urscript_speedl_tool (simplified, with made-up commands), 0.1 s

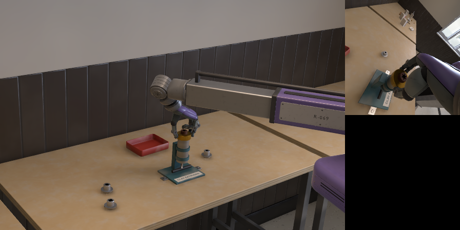R 86 818 1869, 0 100 0, 89 0 45, 48, tips 15 16 122, 24 78 123, 6 78 123, -9 31 77, -18 32 69. Base. Camera 986, 2 37 93, 100 -5 0

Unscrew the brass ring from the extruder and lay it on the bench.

speedl(in_tool([0.000, 0.000, 0.000, 0.00, 0.00, -0.48]), a=5)
rq_move(169)
set_thumb([0.007, 0.045, -0.031])
set_index([-0.001, -0.028, -0.010])
set_middle([0.000, -0.027, -0.012])
set_ring([0.000, -0.004, -0.016])
set_little([0.003, -0.002, -0.010])
set_base([0.000, 0.000, 0.00])
